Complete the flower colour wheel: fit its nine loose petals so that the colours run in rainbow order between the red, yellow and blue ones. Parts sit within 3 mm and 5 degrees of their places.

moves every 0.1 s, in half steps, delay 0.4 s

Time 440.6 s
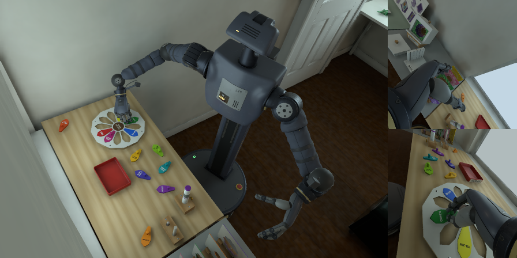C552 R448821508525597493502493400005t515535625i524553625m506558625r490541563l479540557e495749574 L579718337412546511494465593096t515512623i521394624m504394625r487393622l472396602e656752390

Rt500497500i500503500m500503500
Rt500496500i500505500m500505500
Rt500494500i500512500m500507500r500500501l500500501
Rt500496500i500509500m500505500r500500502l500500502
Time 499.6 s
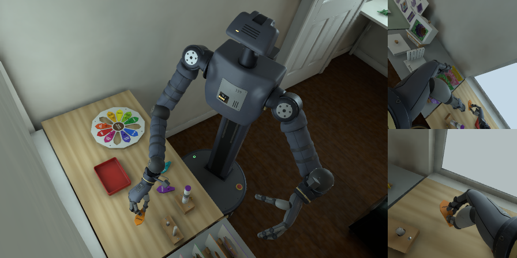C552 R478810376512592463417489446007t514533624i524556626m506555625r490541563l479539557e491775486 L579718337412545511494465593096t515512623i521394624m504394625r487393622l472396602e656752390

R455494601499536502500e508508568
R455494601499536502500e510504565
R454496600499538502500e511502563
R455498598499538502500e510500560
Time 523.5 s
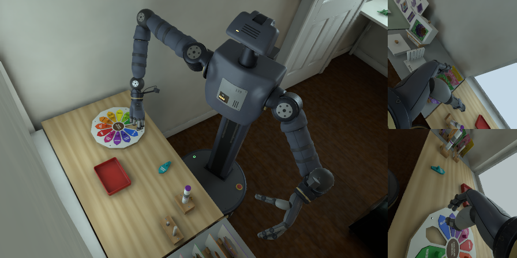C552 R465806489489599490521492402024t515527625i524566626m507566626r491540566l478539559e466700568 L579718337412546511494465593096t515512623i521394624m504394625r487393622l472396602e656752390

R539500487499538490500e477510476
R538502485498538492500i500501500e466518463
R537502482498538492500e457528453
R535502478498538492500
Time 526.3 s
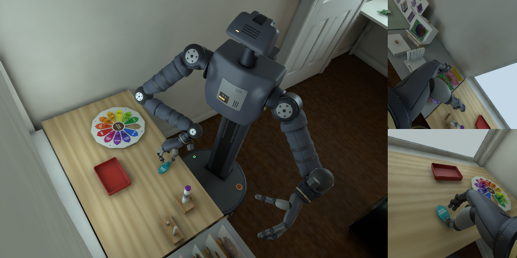C552 R504815443492595471400492503026t515526625i524567626m507567626r491540566l478539559e469763502 L579718337412546511494465593096t515512623i521394624m504394625r487393622l472396602e656752390

R500522500
R500526500
R499526502
R499520502
R500516500
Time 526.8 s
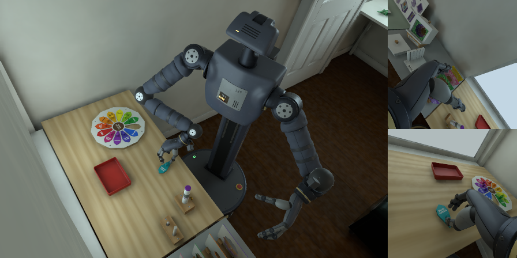C552 R503816443492595471400492503026t515526625i524567626m507567626r491540566l478539559e469763502 L579718337412546511494465593096t515512623i521394624m504394625r487393622l472396602e656752390

R500512500
R500506500
hold
hold
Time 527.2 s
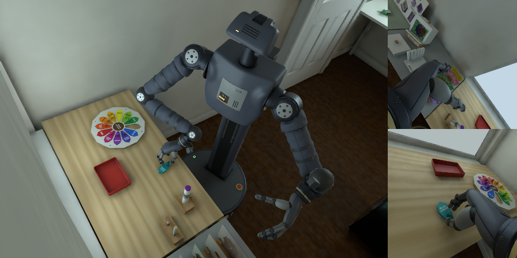C552 R503821443492595471400492503026t515526625i524567626m507567626r491540566l478539559e470765503 L579718337412546511494465593096t515512623i521394624m504394625r487393622l472396602e656752390

Rt500506500i500494500m500494500
hold
Ri500494500m500494500
Rt500505500i500494500m500494500
Rt500505500i500494500m500494500
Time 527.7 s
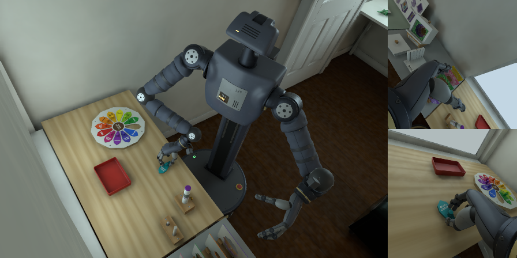C552 R503823443492595471400492503026t515526625i524567626m507567626r491540566l478539559e471765503 L579718337412546511494465593096t515512623i521394624m504394625r487393622l472396602e656752390

Rt500500499i500494500m500493500
Ri500493500m500493499
Rt500502499i500498499
Rt500507499i499498498m499498498r500500499l501500499
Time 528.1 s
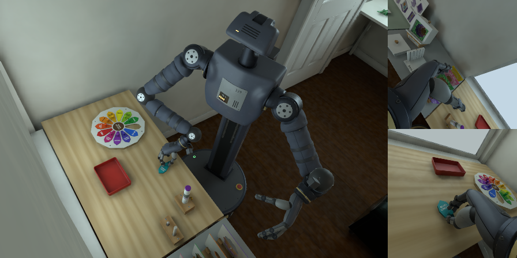C552 R503823443492595471400492503013t515532625i524560626m507560626r491540566l478539559e471765503 L579718337412546511494465593096t515512623i521394624m504394625r487393622l472396602e656752390

Ri499500499r500500498l501500498
Rt501506499
Rr499501498l500500498
Ri500497499m500499500
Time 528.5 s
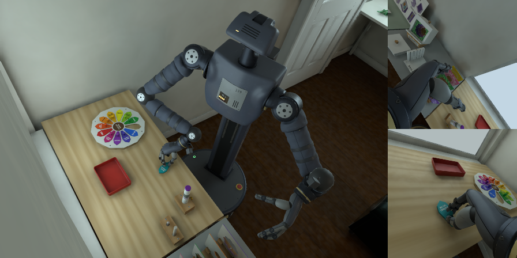C552 R503823443492595471400492503008t515531624i524554626m507554626r491540566l478539559e471765503 L579718337412546511494465593096t515512623i521394624m504394625r487393622l472396602e656752390

hold
hold
R500496500
R500488500
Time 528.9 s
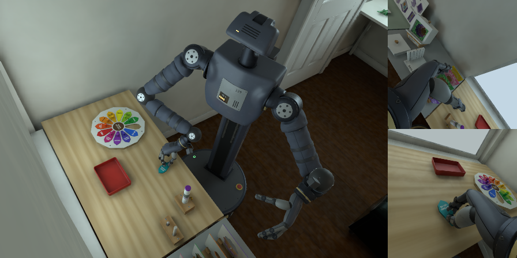C552 R504823443492595471400492503007t515534625i524556626m506556625r490540564l479539557e471765503 L579718337412546511494465593096t515512623i521394624m504394625r487393622l472396602e656752390

R498476499e492492493
R496466500499498502500e486486492
R487456499499492502500
R475448500500486500500
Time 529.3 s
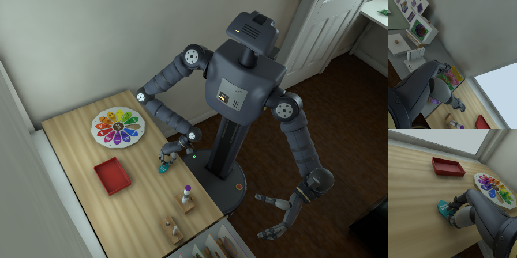C552 R504822443492595471400492503007t515534625i524556626m506556626r490541563l479539557e471765503 L579718337412546511494465593096t515512623i521394624m504394625r487393622l472396602e656752390

R461442501500478500500
R449440501499470502500
R442442502499466502500e438412555
R438446500497464501500
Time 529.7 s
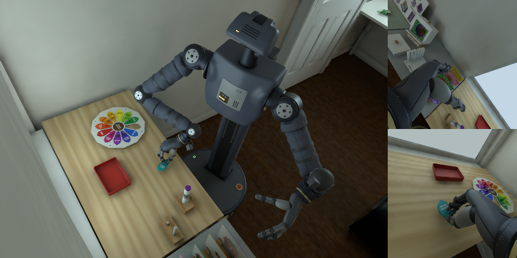C552 R502814443492595470400492499007t515534625i524556626m506556626r490541563l479539557e468762503 L579718337412545511494465593096t515512623i521394624m504394625r487393622l472396602e656752390

R439452503497462501500
R441458504500462500500
R443462505500462500500
R444466506497462501500
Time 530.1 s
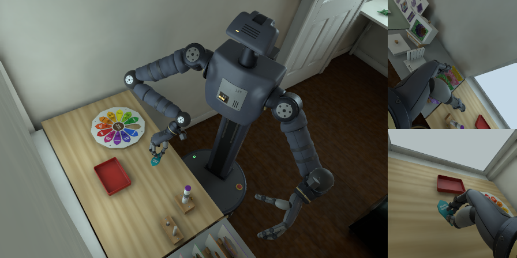C552 R491802443498595469403491477007t515534625i524556626m506556626r490541563l479539557e456748511 L579718337412546511494465593096t515512623i521394624m504394625r487393622l472396602e656752390

R445472508496462500500
R448476512498462499500
R451480514498462499500
R453484515498462499500
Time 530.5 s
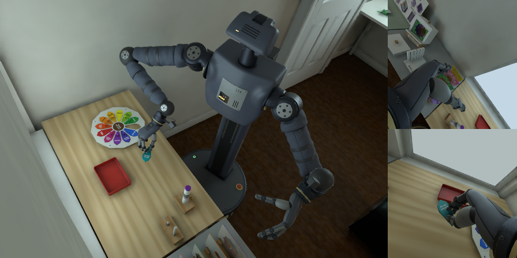C552 R477792444508595469415490448007t515534624i524556626m506556626r490541563l479539557e450724534 L579718337412545511494465593096t515512623i521394624m504394625r487393622l472396602e656752390

R456488517498462499500
R461490517497464498500
R467492518497468498500
R474494518498474499500
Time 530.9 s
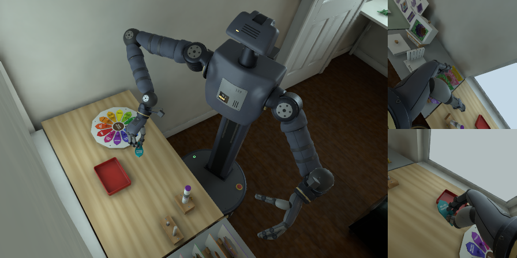C552 R466788447516595472433490427007t515534624i524556626m506556626r490541563l479539557e454712549 L579718337412545511494465593096t515512623i521394624m504394625r487393622l472396602e656752390

R480498516500476500500
R482498515499478502500
R484498516497478501500
R486500517498480499500
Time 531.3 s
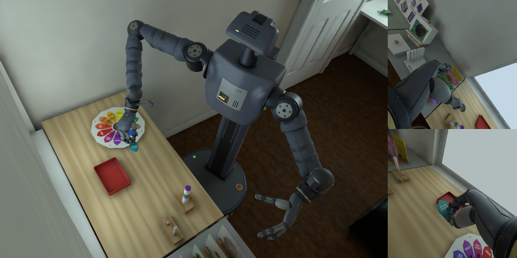C552 R460786450523594475450489414007t515534624i524556626m506556626r490541563l479539557e456708555 L579718337412546511494465593096t515512623i521394624m504394625r487393622l472396602e656752390

R486500517500480500500
R486502522500476500500
R485502526498472499500
R485502531498468499500
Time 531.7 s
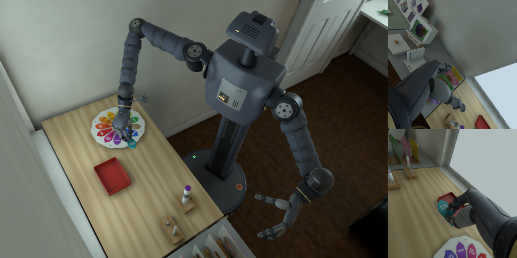C552 R456786454526594478464488407007t515534624i524556626m506556626r490541563l479539557e458707557 L579718337412546511494465593096t515512623i521394624m504394625r487393622l472396602e656752390

R485504535498464499500
R487508541499462497500
R489510544499462497500
R492514548498462499500
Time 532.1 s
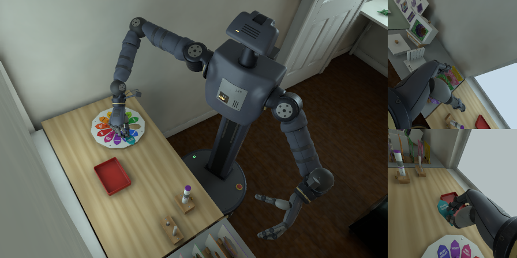C552 R453786459530594482481488403007t515534624i524556626m506556626r490541563l479539557e459706558 L579718337412546511494465593096t515512623i521394624m504394625r487393622l472396602e656752390

R492520551498462499500
R496526553498462499500
R498530554501462498500
R499536555501462498500
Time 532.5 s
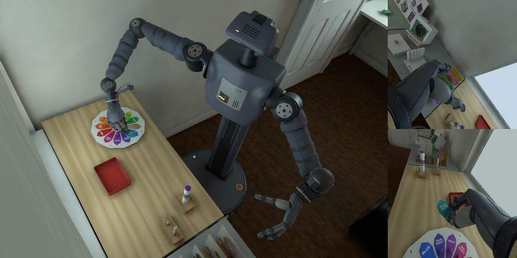C552 R450788468535593491508487401007t515534624i524556626m506556626r490541563l479539557e458707557 L579718337412546511494465593096t515512623i521394624m504394625r487393622l472396602e656752390

R500542557501462498500
R503546557501462498500
R505550557500462500500
R505554553500466500500
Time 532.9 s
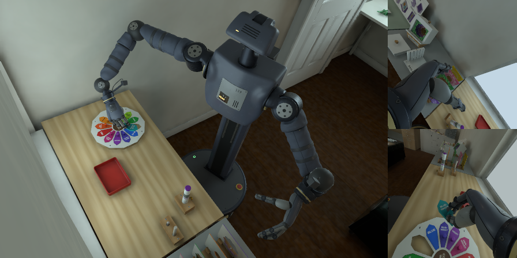C552 R449794480538593500535486407007t515534624i524556626m506556626r490541563l479539557e456708555 L579718337412546511494465593096t515512623i521394624m504394625r487393622l472396602e656752390

R504554543501472498500e486522467
R501550530501480498500e490518469
R500542516500490500500
R501534510500496500500
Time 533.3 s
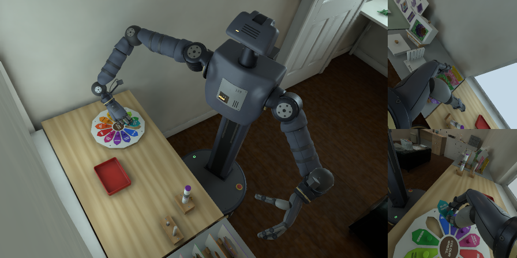C552 R450804493537592510559485421007t515534624i524556626m506556626r490541563l479539557e454712550 L579718337412546511494465593096t515512623i521394624m504394625r487393622l472396602e656752390

R501522503
R500510500
hold
R500500500
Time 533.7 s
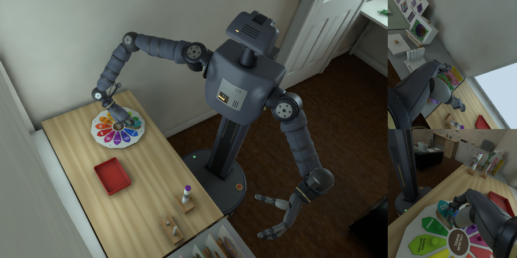C552 R450814499536592515568485428007t515534624i524556626m506556626r490541563l479539557e452717544 L579718337412546511494465593096t515512623i521394624m504394625r487393622l472396602e656752390

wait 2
R501502503498500503500
R502506505496502507500
R502510505495504504500
R501514503496504503500
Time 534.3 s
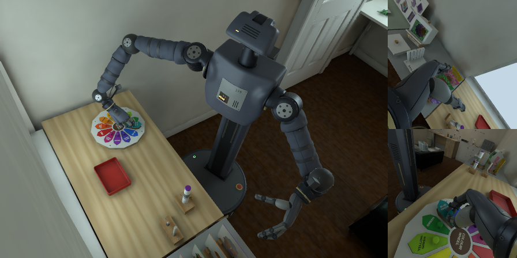C552 R450816499536592515568485429007t515534624i524556626m506556626r490541563l479539557e451719542 L579718337412546511494465593096t515512623i521394624m504394625r487393622l472396602e656752390

R497512501
R494506499501500503500
R498504499501500507500
R503506499498500512500
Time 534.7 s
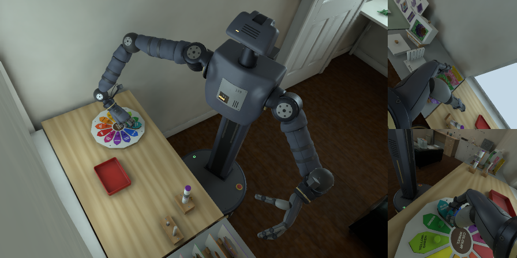C552 R450818500533593512568485428007t515534624i524556626m506556626r490541563l479539557e452718544 L579718337412546511494465593096t515512623i521394624m504394625r487393622l472396602e656752390

R503506502497500514500
R503502502498500512500
hold
R500500500
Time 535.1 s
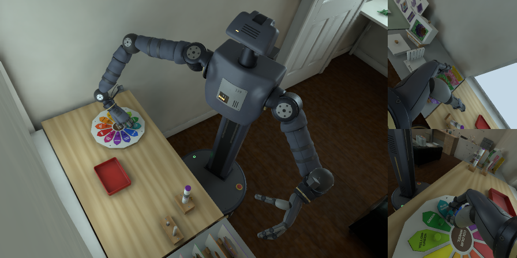C552 R450820500531594512568487428007t515534624i524556626m506556626r490541563l479539557e452719544 L579718337412546511494465593096t515512623i521394624m504394625r487393622l472396602e656752390

hold
hold
Rt500503499i499498499
Rt500501500i500499500m500499500
